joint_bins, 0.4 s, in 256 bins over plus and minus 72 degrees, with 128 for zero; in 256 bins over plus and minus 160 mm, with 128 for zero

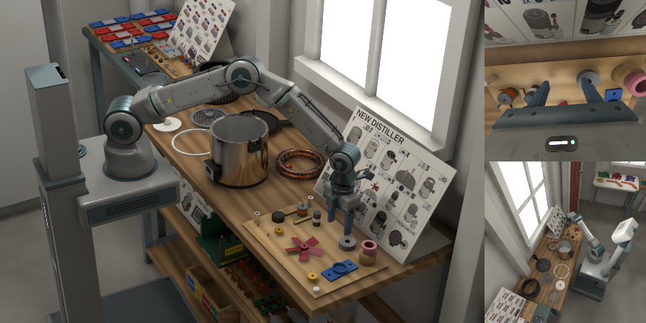R joints 30 59 -20 71 21 52 -60, 537 -426 50, -1 -2 -100, 11 -99 2, 64. Torso joints 524. Base. Camera -460 -1819 1363, 37 75 -55, 90 -44 0

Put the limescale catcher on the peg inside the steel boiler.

132 130 128 121 127 133 127 148 128 128 128 128
